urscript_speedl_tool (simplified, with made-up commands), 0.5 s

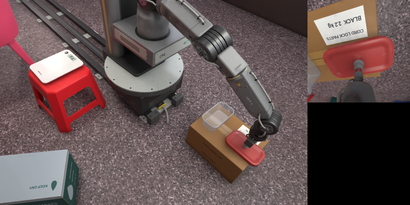R 434 824 453, -4 100 5, 67 7 -74, 0. Camera 1011, 3 77 64, 100 -3 0

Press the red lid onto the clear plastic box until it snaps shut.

speedl(in_tool([-0.001, -0.001, 0.027, 0.00, 0.00, 0.00]), a=5)
rq_move(255)
